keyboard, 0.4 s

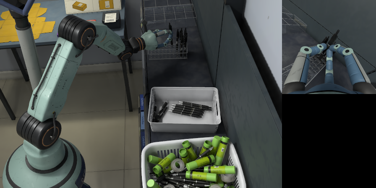R 65 868 1293, 87 7 50, 50 2 -87, 5, tips 0 -16 147, 7 6 146, -5 5 145. Base. Camera 1012, -6 69 72, 100 8 0

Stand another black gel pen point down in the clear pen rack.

> d11 f4 w6 x5
